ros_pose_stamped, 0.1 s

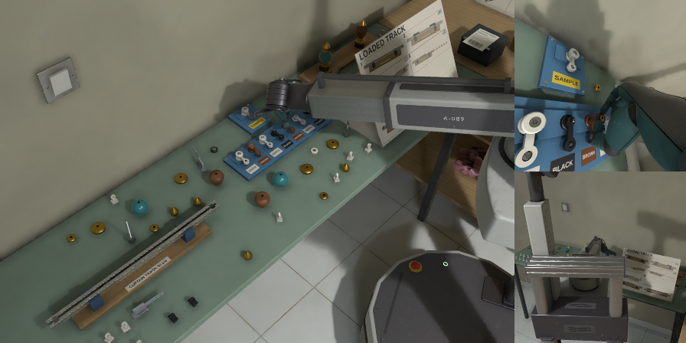R 699 -131 40, -25 -14 -96, 49 -87 0, 3, tips 18 32 104, 18 64 105, 7 34 80, -8 31 73, -17 31 65. Base. Camera 291 1058 1203, 26 -62 -74, -92 -39 0
pose: {position: {x: 0.6991, y: -0.1310, z: 0.0399}, orientation: {x: 0.958, y: 0.251, z: -0.138, w: 0.037}}
gripper: {position: 0.0025}
thumb: {thumb_x: 0.0182, thumb_y: 0.0317, thumb_z: 0.1037}
index: {index_x: 0.0180, index_y: 0.0643, index_z: 0.1049}
middle: {middle_x: 0.0068, middle_y: 0.0342, middle_z: 0.0803}
ring: {ring_x: -0.0081, ring_y: 0.0306, ring_z: 0.0730}
little: {little_x: -0.0171, little_y: 0.0309, little_z: 0.0648}
base: {forward: 0.0000, left: 0.0000, turn_left: 0.000}

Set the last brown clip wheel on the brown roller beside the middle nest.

pose: {position: {x: 0.6986, y: -0.1291, z: 0.0385}, orientation: {x: 0.957, y: 0.251, z: -0.139, w: 0.035}}
gripper: {position: 0.0000}
thumb: {thumb_x: 0.0174, thumb_y: 0.0337, thumb_z: 0.1031}
index: {index_x: 0.0182, index_y: 0.0626, index_z: 0.1043}
middle: {middle_x: 0.0068, middle_y: 0.0342, middle_z: 0.0805}
ring: {ring_x: -0.0083, ring_y: 0.0308, ring_z: 0.0718}
little: {little_x: -0.0165, little_y: 0.0311, little_z: 0.0657}
base: {forward: -0.0001, left: -0.0001, turn_left: 0.000}
